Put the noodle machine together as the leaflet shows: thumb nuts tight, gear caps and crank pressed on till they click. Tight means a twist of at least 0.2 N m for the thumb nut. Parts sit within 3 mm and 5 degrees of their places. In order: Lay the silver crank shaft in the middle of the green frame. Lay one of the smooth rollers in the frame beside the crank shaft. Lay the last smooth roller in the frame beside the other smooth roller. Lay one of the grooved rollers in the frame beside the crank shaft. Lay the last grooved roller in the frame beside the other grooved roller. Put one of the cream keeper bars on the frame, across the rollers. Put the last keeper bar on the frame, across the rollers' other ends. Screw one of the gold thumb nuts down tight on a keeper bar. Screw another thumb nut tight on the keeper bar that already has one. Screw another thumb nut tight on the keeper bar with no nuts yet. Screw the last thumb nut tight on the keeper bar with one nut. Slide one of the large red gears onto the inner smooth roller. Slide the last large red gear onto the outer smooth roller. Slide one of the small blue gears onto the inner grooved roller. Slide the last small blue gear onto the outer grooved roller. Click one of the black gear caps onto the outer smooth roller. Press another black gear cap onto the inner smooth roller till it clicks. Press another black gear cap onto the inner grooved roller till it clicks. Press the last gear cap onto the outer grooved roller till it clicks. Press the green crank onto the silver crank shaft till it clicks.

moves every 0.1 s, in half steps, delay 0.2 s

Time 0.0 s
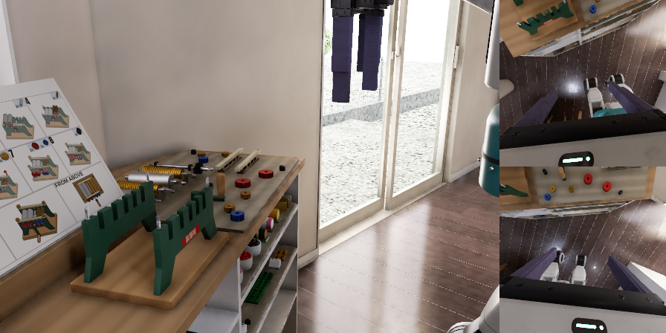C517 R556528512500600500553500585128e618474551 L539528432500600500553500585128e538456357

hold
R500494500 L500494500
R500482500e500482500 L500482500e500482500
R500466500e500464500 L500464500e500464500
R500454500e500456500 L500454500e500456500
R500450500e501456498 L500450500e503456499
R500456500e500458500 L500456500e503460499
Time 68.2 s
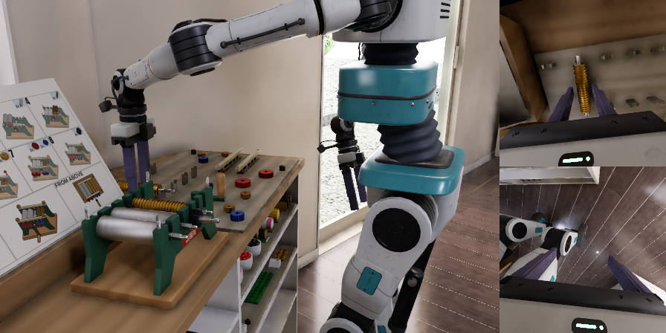C517 R587642596519594473545516588128e607519646 L428599528500600500533500594038e473511471

hold
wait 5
L500476500
L501448498
L501416491492500504500
L510402478483500508500e491444482
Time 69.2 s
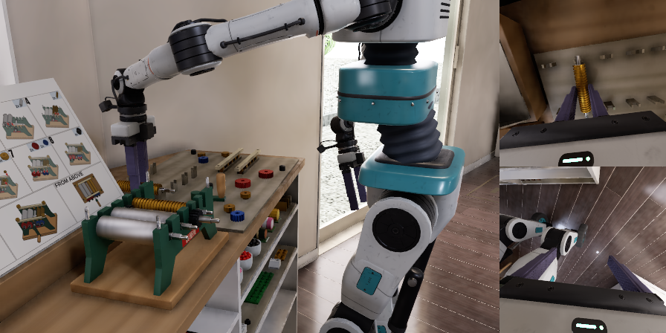C517 R587643596519594473545516588128e607519646 L428596527500600500533500594028e473509469

L520410456475502512500e493444471
L530426434469502513500e496454466
L536438418469500513500e500466457
L538442412469498513500e504466452
L538450408472498513500e507472447
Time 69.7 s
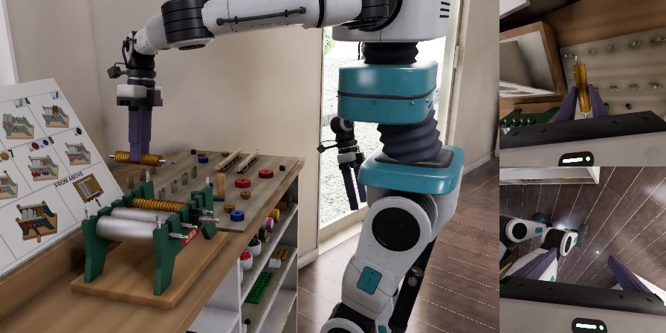C517 R587642596519594473545516588128e607519646 L432576518491598482533520592028e471498463

L538454405475500512500e511480445
L537462402477498509500e513480441
L537468402480496508500
L538476400483496508500
L541482400484498506500
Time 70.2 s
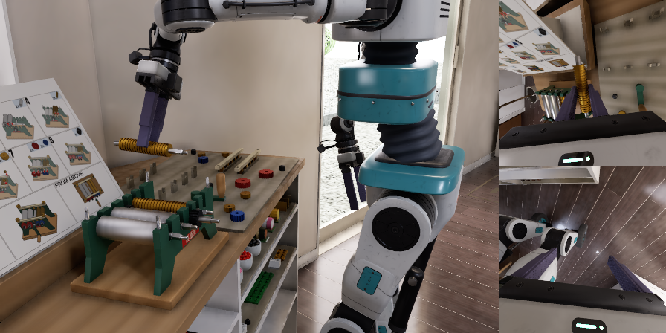C517 R587642596519594473545516588128e607519646 L443563490478588458527547584028e475490444

L546496403487496505500
L547510413489496505500
L540516438491498503500
L532516464492498502500
L518510483
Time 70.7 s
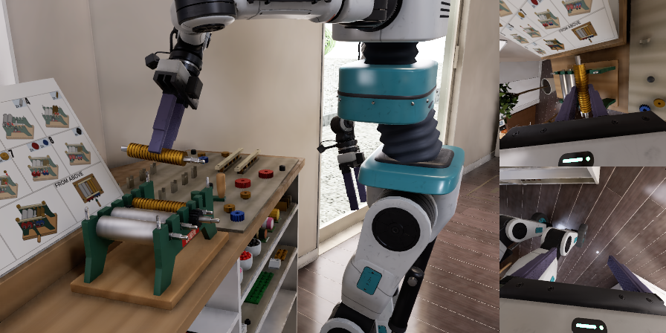C517 R587642596519594473545516588128e607519646 L453561466474582449522557579028e482491428

L509504494
L504500498
L503498499499500502500
hold
hold
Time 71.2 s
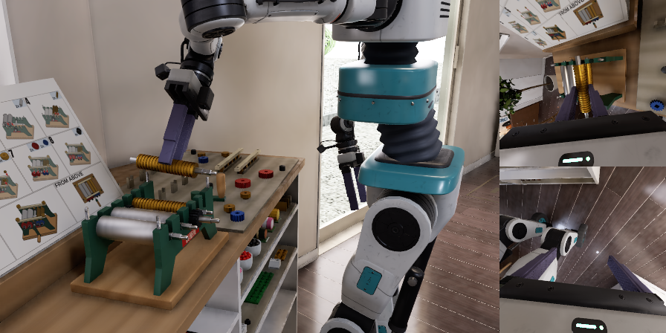C517 R587642596519594473545516588128e607519646 L458564461474580446521560577028e484493425

hold
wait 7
L499506502
L499518502
L500526500
L502528501e494504508
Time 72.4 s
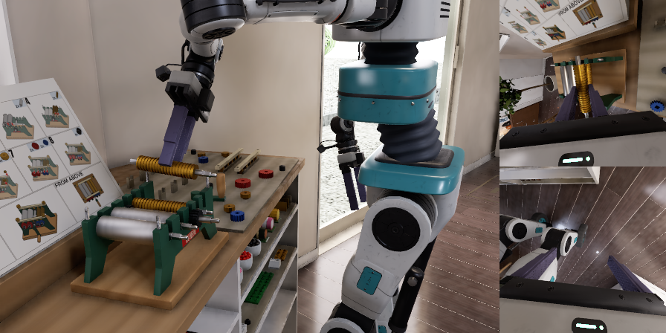C517 R587642596519594473545516588128e607519646 L458566461474580446521560577028e484493425

L502522501e496502507
L502516501e497502505
L504510501
L506504499
L506508499498500496500
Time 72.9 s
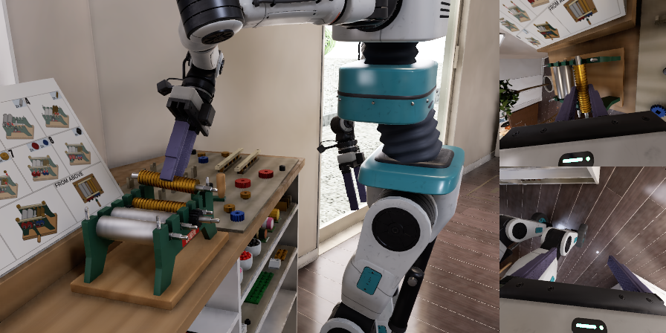C517 R587642596519594473545516588128e607519646 L458573461474580445521560577028e483494427

L501514498496498492500
L500518500495498489500
L499522502495500489500
L499524502497500493500
L499526502
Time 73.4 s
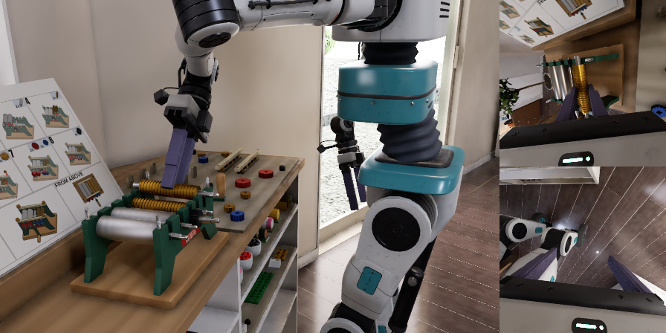C517 R587642596519594473545516588128e607519646 L458578461480580443525561576028e481496430

L502518501
L502510501
hold
hold
L500502500500500500510
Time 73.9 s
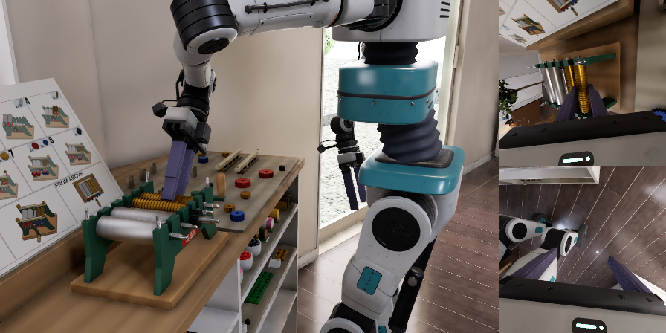C517 R587642596519594473545516588128e607519646 L458583461481580443525561575028e481498431

L500502500500500500505
hold
hold
hold
hold
hold
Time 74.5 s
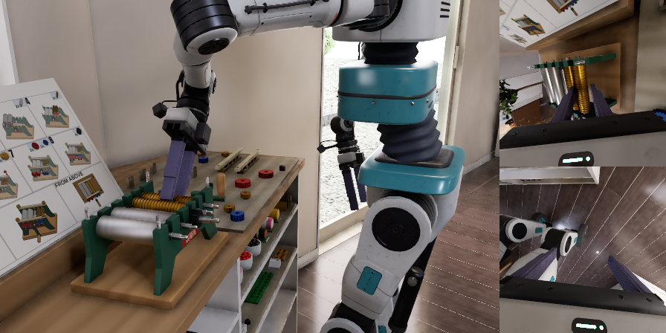C517 R587643596519594473545516588128e607519646 L458583461481580443525561575032e481498432

hold
L506478516
L510458531501502498500
L515460539508512491500
L519472540514522483500
L526484540516526480500
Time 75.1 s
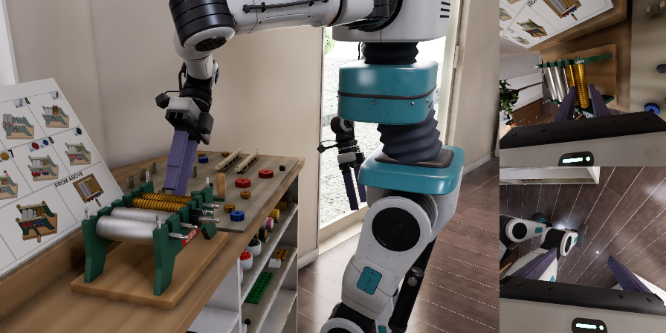C517 R587643596519594473545516588128e607519646 L460577465480581444528559576033e480497433

L531494540517528482500
L534502540518528483500e508488484
L537508535518528483500
L536512529518528483500
L536516522518528483500
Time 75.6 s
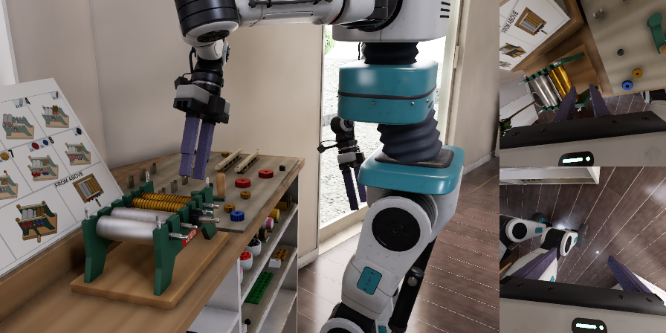C517 R587642596519594473545516588128e607519646 L468575476483591463556540573033e482494429

L534516518518528483500
L534518514517528482500
L532518507516528484500
L529520503517530485500
L530520499519530486500
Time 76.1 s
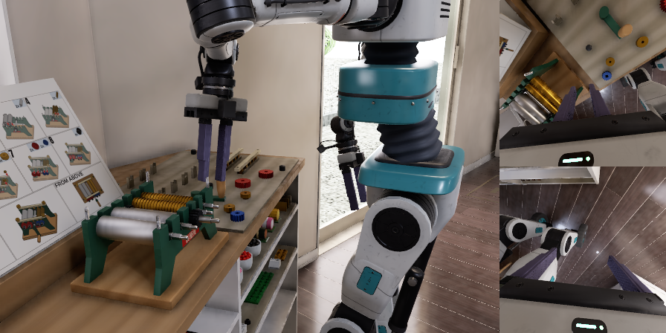C517 R587642596519594473545516588128e607519646 L478579481491598482579518559033e487494421

L527518496518528488500
L521514495514524490500
L515510496509518494500
L507506497504510498500
hold
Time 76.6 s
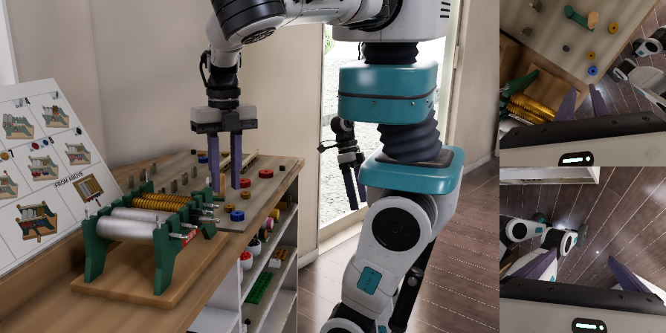C517 R587642596519594473545516588128e607519646 L485584480500600499593501536033e497494411

hold
L500500500
B499500499
B494500493
B484500481
B472501467
L502498501 B462502454
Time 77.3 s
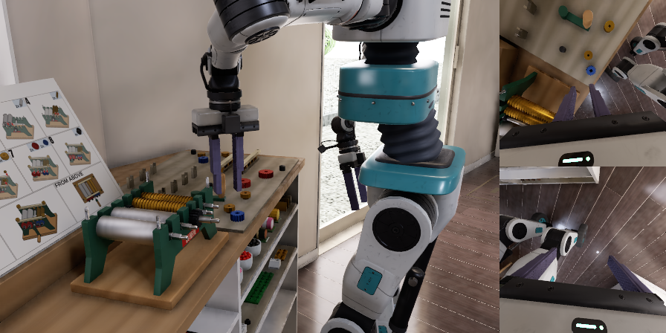C517 R589642595519594472545516588128e609519646 L485585481500600499594500534033e498494411

R503500499 B453502444
B447503436
R503500499 B442504431
B440504428
L500500500 B440504428
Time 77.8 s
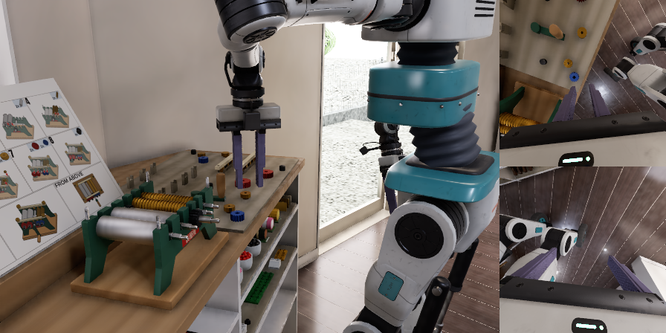C517 R622643581514594469561516578128e650519627 L499585488500600499599500517033e498494417

B442504430
B447503435
B453503443
L500502500501500498500 B461502453
L498502499 B471501465
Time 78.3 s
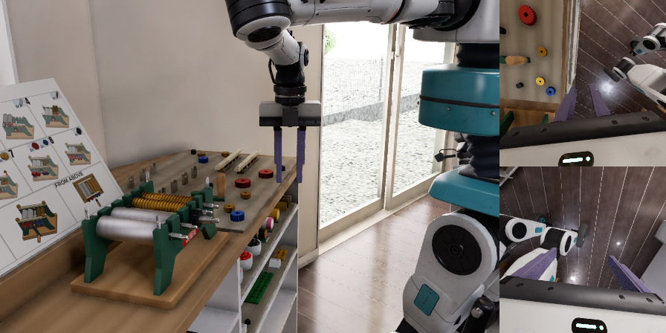C517 R664643550505594467579517559128e704519587 L521584494499600499599500490033e500494426

R497500501 B482500478
hold
L497500501 B505500498
R499500502 B516500498
B525500495
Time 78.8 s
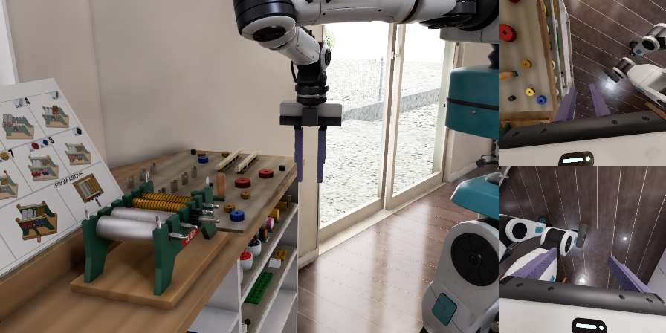C517 R679643534501594467586517549128e723519565 L531584494500600500598500478033e502494428

B534500493
B543500492
L500502500 B551499491
B557499489
B561499488
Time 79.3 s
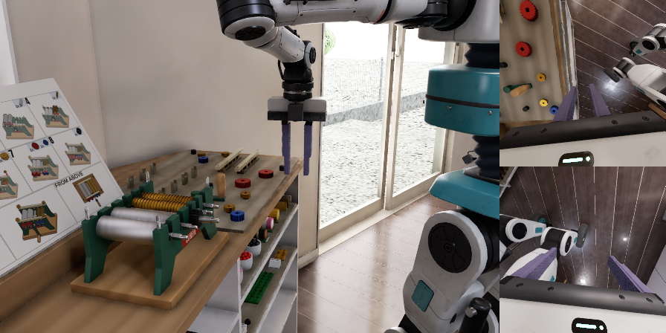C517 R673642547500594467586516547128e718519578 L524584509500600500597500476033e495494444

B564499487
B566499487
B566500488
B564500488
B560499488
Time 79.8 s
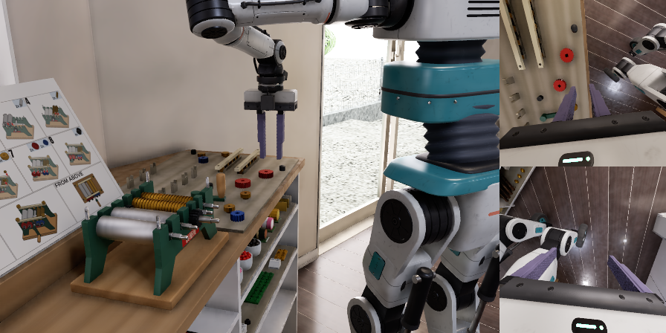C517 R662642576499594467589516543128e708519605 L511585545500600500596500472033e479494482

B556499489
B550500491
B542500492
B533500493
B524500495
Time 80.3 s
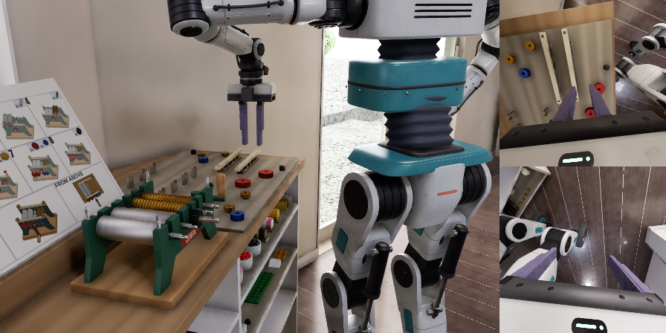C517 R652643604497594467590517540128e699519631 L500585580500600500595500468033e465494518

B514500498
hold
hold
hold
hold
